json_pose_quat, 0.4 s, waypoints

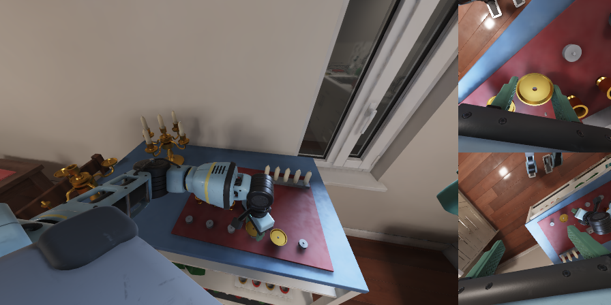R 335 -147 480, 0 0 -100, 0 100 0, 110. L 446 106 51, 1 0 -100, 57 82 0, 57. Base. Head 30 36. Camera 164 43 589, 70 40 -59, 50 -87 0
{"right": {"position": [0.335, -0.147, 0.480], "rotation": [0.002, 0.001, 1.000, 0.001], "gripper": 0.110}, "left": {"position": [0.446, 0.106, 0.051], "rotation": [0.004, 0.296, 0.955, -0.001], "gripper": 0.057}, "base": [0.000, 0.000, 0.000], "head": [0.525, 0.635]}

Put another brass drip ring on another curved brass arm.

{"left": {"position": [0.392, 0.232, 0.116], "rotation": [0.003, 0.300, 0.954, 0.001], "gripper": 0.047}}
